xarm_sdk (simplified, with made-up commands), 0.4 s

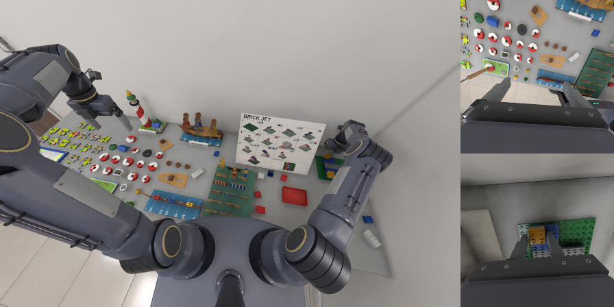R 580 -541 54, 0 0 -100, -12 -99 0, 40. L 415 454 398, 0 0 -100, 0 -100 0, 110. Base. Camera 45 4 805, 56 3 -83, 6 -100 0
right.set_servo_cartesian([579.9, -541.1, 54.5, 179.9, -0.2, -7.0])
right.set_gripper_position(305)
left.set_servo_cartesian([415.5, 454.0, 397.8, -180.0, 0.1, 0.0])
left.set_gripper_position(850)
base.move(0.0, 0.0, 0.0)

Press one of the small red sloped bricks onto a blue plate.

right.set_servo_cartesian([577.9, -541.0, 68.9, 179.9, -0.2, -7.1])
left.set_servo_cartesian([415.6, 454.0, 397.6, -180.0, 0.1, 0.0])
base.move(0.1, 0.2, 0.0)
